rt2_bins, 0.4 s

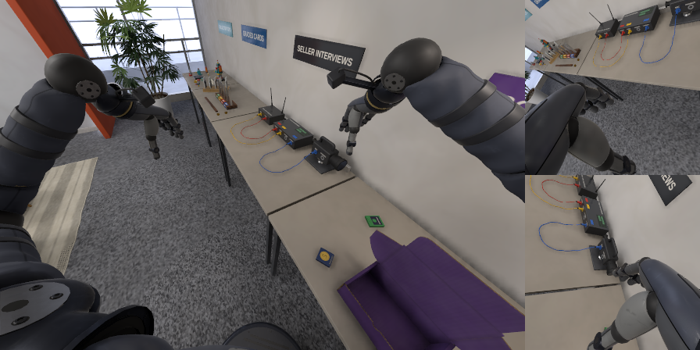R 596 -99 463, 0 1 -100, 100 5 0, 96, tips 15 -12 123, 21 106 124, 4 106 125, -13 107 122, -28 104 102. L 472 388 443, 0 0 -100, -100 1 0, 89, tips 15 5 124, 21 -98 126, 4 -101 125, -12 -101 122, -28 -100 105. Base. Camera 131 23 727, 70 18 -70, 25 -97 0

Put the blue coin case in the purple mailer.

0 109 67 93 135 131 158 0 128 128 128 128 128 128 128 128 128 128 128 128 128 128 128 126 68 86 128 128 119 34 128 127 128 128 130 128 128 131 128 128 131 128 128 130 129 128 128 128
